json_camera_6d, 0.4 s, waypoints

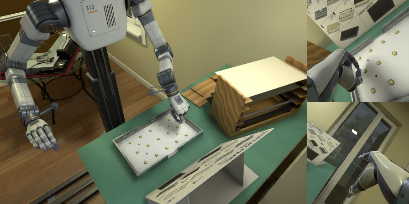R -371 167 720, 58 81 -8, 35 -33 -87, 96, tips 15 -12 123, 21 106 124, 4 106 125, -13 107 122, -28 104 102. L 118 92 944, 5 73 68, -59 -53 61, 1, tips 17 -34 107, 19 -56 109, 7 -45 63, -11 -43 56, -22 -42 51. Base. Camera 763, -5 -74 -68
{"right": {"position": [-0.371, 0.167, 0.720], "rotation": [0.732, -0.485, 0.479, 0.351, -0.335, -0.875], "gripper": 0.096, "thumb": [0.015, -0.012, 0.123], "index": [0.021, 0.106, 0.124], "middle": [0.004, 0.106, 0.125], "ring": [-0.013, 0.107, 0.122], "little": [-0.028, 0.104, 0.102]}, "left": {"position": [0.118, 0.092, 0.944], "rotation": [-0.809, 0.427, -0.404, -0.585, -0.530, 0.613], "gripper": 0.001, "thumb": [0.017, -0.034, 0.107], "index": [0.019, -0.056, 0.109], "middle": [0.007, -0.045, 0.063], "ring": [-0.011, -0.043, 0.056], "little": [-0.022, -0.042, 0.051]}, "base": [0.000, 0.000, 0.000]}

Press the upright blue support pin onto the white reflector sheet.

{"right": {"position": [-0.370, 0.166, 0.720], "rotation": [0.731, -0.485, 0.480, 0.351, -0.336, -0.874], "gripper": 0.096, "thumb": [0.015, -0.012, 0.123], "index": [0.021, 0.106, 0.124], "middle": [0.004, 0.106, 0.125], "ring": [-0.013, 0.107, 0.122], "little": [-0.028, 0.104, 0.102]}, "left": {"position": [0.118, 0.139, 0.926], "rotation": [-0.809, 0.425, -0.405, -0.585, -0.528, 0.615], "gripper": 0.000, "thumb": [0.018, -0.043, 0.102], "index": [0.020, -0.047, 0.103], "middle": [0.007, -0.045, 0.062], "ring": [-0.011, -0.043, 0.056], "little": [-0.021, -0.042, 0.052]}, "base": [0.000, 0.000, 0.000]}
